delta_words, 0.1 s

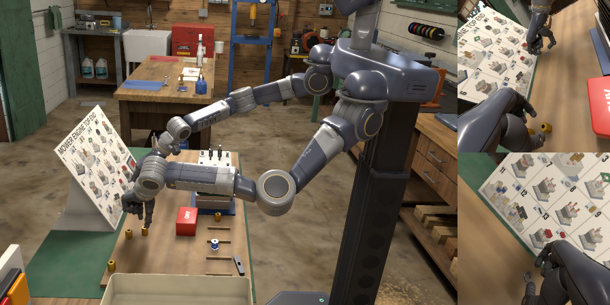R -251 697 1232, 0 100 -1, -96 0 -28, 17, tips 17 25 107, 17 69 108, 6 43 74, -10 40 66, -22 39 59. L -212 657 961, 0 100 0, 57 0 -82, 17, tips 15 -24 124, 15 -69 125, 6 -44 74, -10 -40 66, -21 -39 60. Base. Camera 722, 2 41 91, 100 -6 0

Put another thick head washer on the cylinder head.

R down 12 near 1 tipaway 0 close 2t500502500i500498500m500500500r500500500l500500500 L right 0 open 2t500501500i500499500m500500500r500500500l500500500
